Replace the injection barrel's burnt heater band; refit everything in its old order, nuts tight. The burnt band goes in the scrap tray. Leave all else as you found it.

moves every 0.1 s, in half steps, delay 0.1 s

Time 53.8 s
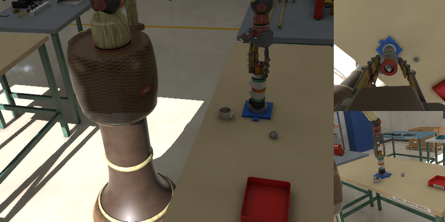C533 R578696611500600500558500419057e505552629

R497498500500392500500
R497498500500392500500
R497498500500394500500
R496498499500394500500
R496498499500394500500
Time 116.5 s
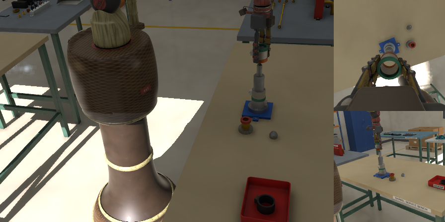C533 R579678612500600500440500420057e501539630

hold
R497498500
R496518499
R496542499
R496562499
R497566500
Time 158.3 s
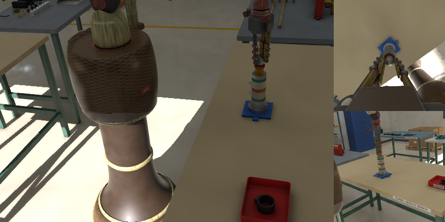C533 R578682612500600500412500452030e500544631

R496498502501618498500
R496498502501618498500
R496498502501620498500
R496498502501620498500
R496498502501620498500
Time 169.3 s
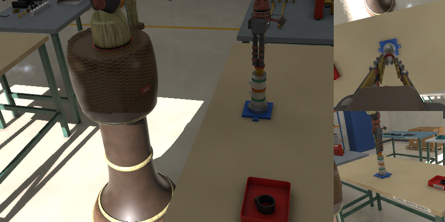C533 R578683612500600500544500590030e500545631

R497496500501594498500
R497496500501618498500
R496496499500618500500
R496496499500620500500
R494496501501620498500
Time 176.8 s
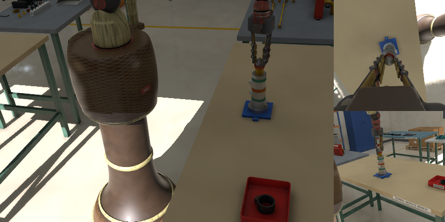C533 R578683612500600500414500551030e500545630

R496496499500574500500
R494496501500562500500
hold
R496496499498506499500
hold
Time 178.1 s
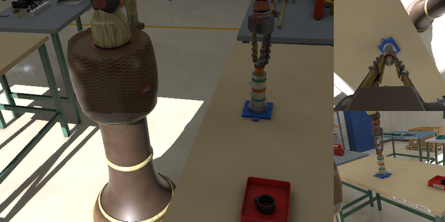C533 R578683611500600500437500578035e500544630

hold
hold
hold
hold
R494474501500500500540
R489452501500500500540
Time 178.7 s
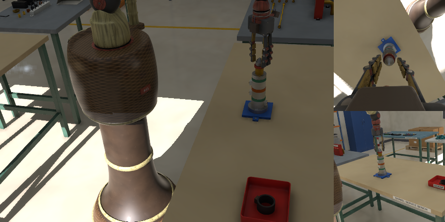C533 R578683612500600500437500578052e500544630

R472430506498500499540
R450424512500500500540
R434424517500500500540
R426434516500500500540
R436450513502500501540
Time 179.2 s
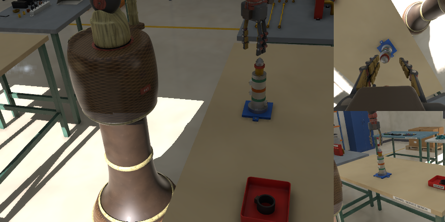C533 R570668614500600500438501578070e488533633

R451462510502500501540
R468476505500500503540
R479484504500500503536
R488490503
hold
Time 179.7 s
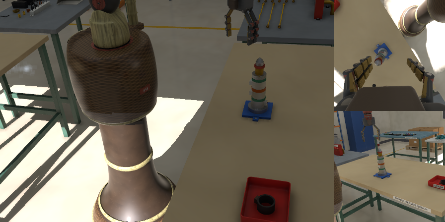C533 R559660616500600500438500578113e477526636

hold
hold
hold
hold
hold
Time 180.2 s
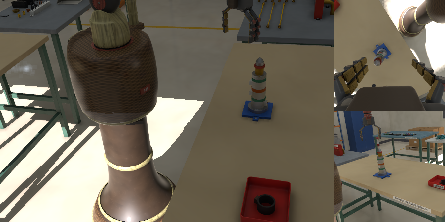C533 R559659616500600500438500578132e477526636

hold
hold
hold
hold
hold
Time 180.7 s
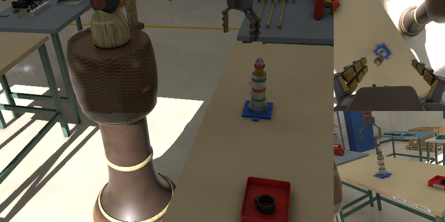C533 R559659616499600500438500578132e477526636

done
